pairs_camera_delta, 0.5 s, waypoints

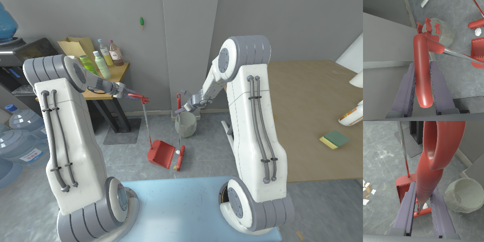R -21 -66 772, -56 20 80, 55 -63 55, 21. L -283 -156 773, 53 11 84, -16 99 -2, 22. Camera 1276, 0 -66 -75

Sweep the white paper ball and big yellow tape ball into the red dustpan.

R: position x=-117 y=-28 z=+9 rotation rx=+0.6 ry=-1.1 rz=+0.3 grip=-20 | L: position x=+0 y=+0 z=+0 rotation rx=+0.7 ry=+0.3 rz=+0.1 grip=-10
